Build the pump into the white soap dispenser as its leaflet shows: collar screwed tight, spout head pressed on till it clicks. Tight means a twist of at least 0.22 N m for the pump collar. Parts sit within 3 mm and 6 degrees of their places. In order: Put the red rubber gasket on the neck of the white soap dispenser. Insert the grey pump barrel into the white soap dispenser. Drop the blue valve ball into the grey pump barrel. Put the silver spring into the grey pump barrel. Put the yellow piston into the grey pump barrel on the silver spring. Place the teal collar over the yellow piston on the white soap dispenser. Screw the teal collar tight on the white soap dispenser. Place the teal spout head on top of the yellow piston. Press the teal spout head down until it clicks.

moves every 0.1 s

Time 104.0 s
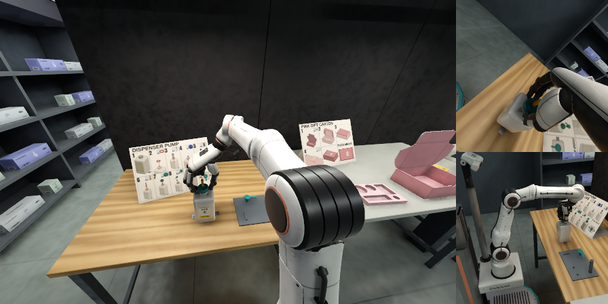C529 R473616376499600499403499476040t521536677i534597678m509598678r486557594l470555585e529545289

Rt500500499i499502500m500499499
Rt501507498i499502500m500497498r500500497l500501497
Rt501515496i499498499m500493497r500500496l501500496
Rt501517496i499494499m499491497r500500496l501501496
R501499499500501500500t501517496i499493499m499489497r500500496l501501496
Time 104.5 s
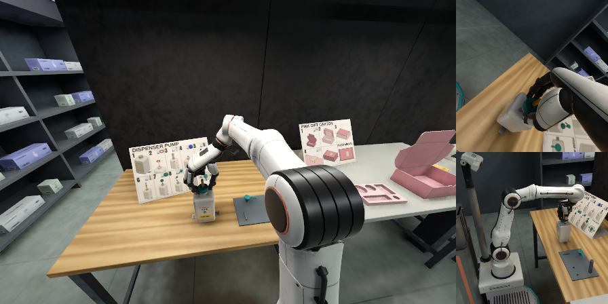C529 R474616376499600499403499476037t521538676i533595677m509598678r486557590l470556581e528545289

R500499499500516500500t501512497i500496499m500491497r500501496l501501496
R500499498500533500500t501511498i500497499m500492498r500501496l501501497
R500498498501540500500t500513497i500497499m500492498r500501496l500501497
R500498498502539500500t501515496i499496499m500490497r500501496l500501497
R500498498502536501500t501517496i499494499m500489497r500501496l500501497
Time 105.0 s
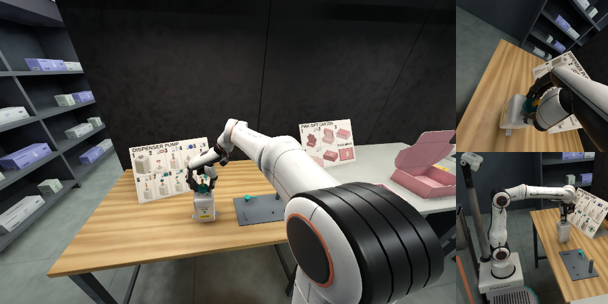C529 R473617376499600498404500529036t522538676i533595677m509597678r486558583l469558575e532541272

R500498499502532501500l500501497
R500498499502529500500r499502498l500501498
R500498499501527500500r499502498
R500498499501526500500
R500498499501525500500
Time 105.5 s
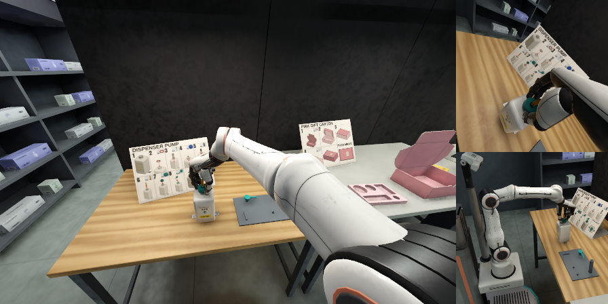C529 R473617376498600499434500575036t522539676i533595678m509597678r485561580l469559572e536541259

R500498499501525499500
R500498499501524499500
R500498499501525500500
R500498500501525500500
R500498500501525499500
